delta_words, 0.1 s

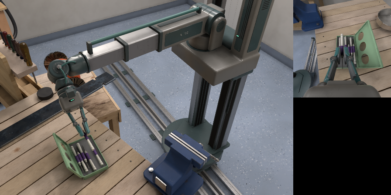R -218 728 614, 42 59 -69, -85 0 -52, 9. Camera 1053, 0 68 73, 100 0 0

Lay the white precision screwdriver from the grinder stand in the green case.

R right 1 down 3 near 1 tipaway 1 close 2
